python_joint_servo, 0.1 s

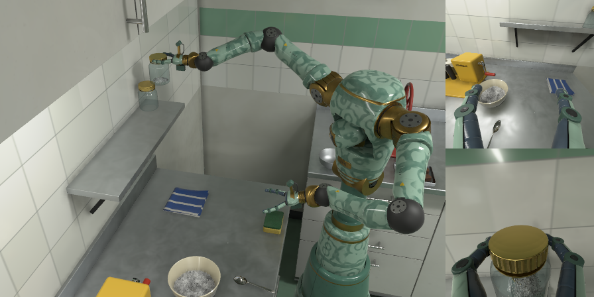R joints -17 119 -6 79 8 -37 -150, 443 -609 561, 70 -72 0, -72 -70 0, 55, tips 0 -35 96, 0 31 96. L joints 69 43 -109 124 -30 -47 -170, 379 -12 291, 74 -63 -25, -65 -76 0, 83, tips 0 49 97, 0 -49 96. Torso joints 593. Camera 991 763 1118, -43 -72 -55, -86 52 -1
right.servo_j([-0.297, 2.072, -0.104, 1.380, 0.147, -0.639, -2.619])
right.gripper.move(0.055)
right.move_thumb(0.000, -0.035, 0.096)
right.move_index(0.000, 0.031, 0.096)
left.servo_j([1.207, 0.744, -1.896, 2.161, -0.515, -0.818, -2.963])
left.gripper.move(0.083)
left.move_thumb(0.000, 0.049, 0.097)
left.move_index(0.000, -0.049, 0.096)
torso.move(0.593)

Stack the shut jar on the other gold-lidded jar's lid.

right.servo_j([-0.527, 2.099, 0.035, 1.159, 0.144, -0.525, -2.559])
right.gripper.move(0.040)
right.move_thumb(0.000, 0.008, 0.080)
right.move_index(0.000, -0.020, 0.063)
left.servo_j([1.206, 0.746, -1.896, 2.162, -0.517, -0.818, -2.962])
left.move_index(0.000, -0.050, 0.096)
